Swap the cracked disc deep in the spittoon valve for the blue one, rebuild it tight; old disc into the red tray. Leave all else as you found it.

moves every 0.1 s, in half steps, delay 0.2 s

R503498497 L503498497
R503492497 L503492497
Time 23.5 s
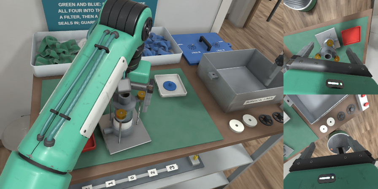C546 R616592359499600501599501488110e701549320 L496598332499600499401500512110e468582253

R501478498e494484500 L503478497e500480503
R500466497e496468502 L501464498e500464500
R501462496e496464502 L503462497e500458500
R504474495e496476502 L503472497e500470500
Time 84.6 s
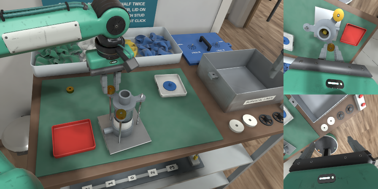C546 R616585359500600501599500487110e683551297 L488607353500600500428500431023e406560310

L498496499499388502500
L498496499499394502500e506488502
L498496499499434502500
hold
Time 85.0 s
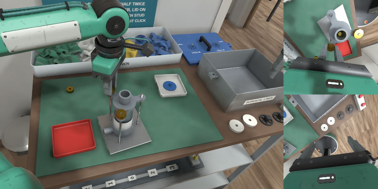C546 R616585359500600501599500487110e683551297 L488607353500600500491500400023e406558310

hold
hold
L498496499500500500510
L498496499500508500509
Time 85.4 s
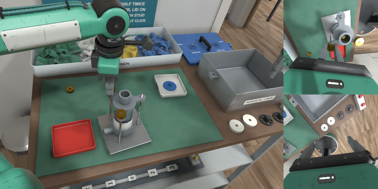C546 R616585359500600501599500487110e683551297 L488607353500600500500500400023e406558310

L500498497500548500500
L501500496502590501500
L501500498502610501500
L501498498501612498500e502506504
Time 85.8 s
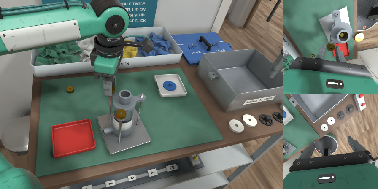C546 R616585359500600501599500487110e683551297 L488606353500600500466500406032e406559310

L500498497500612500500
L500498497502612501500
L501498498503612500500e505502504
L501498498501612498500
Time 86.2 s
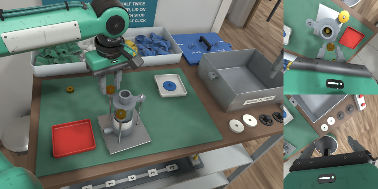C546 R616585359500600501599500487110e683550297 L488606354500600500404500473032e406561310

L500498497500614500500
L500498497502610501500
L500500497503612500500e503500503
L500500497501612498500
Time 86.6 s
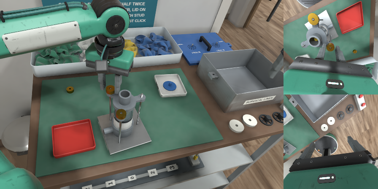C546 R616585359500600501599500487110e683551297 L488606354500600500411500545032e406562311

L500498497500612500500
L501498498502610501500
L501498498503610500500e502506504
L500498497503610500500
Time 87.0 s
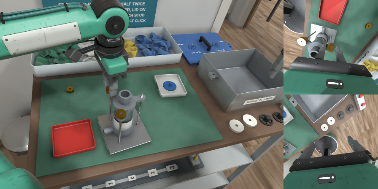C546 R616585359500600501599500487110e683551297 L488607354500600500485500599032e406563311

L500498497503612500500
L500500497502612501500e505500504
L501498498500610500500
L501496498500610500500
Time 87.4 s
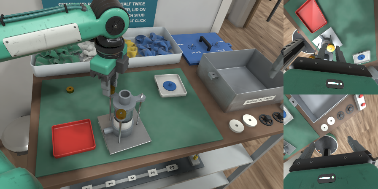C546 R616585359500600501599500487110e683551296 L488607353500600500556500583032e406564311

L501498498503612500500
L500500497503612500500e499506502
L500498497501612498500
L500500497500612500500
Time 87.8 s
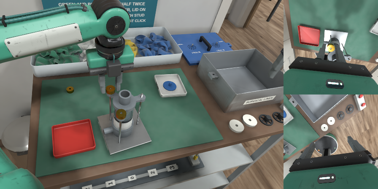C546 R616585359500600501599500487110e683551297 L488607354500600500599500514032e406565311

L500500497502612501500e505502504
L501498498503604500481
L501496498501564498500
L498496499500514500500
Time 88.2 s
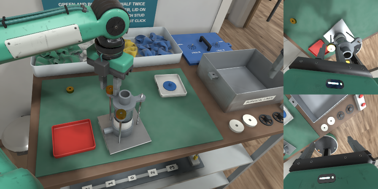C546 R616585359500600501599500487110e683551297 L489607353500600500577500437024e406566311

L498496499500456500500
L498496499500410500500
L498496499497390500500e503490503
L498496499497384500500
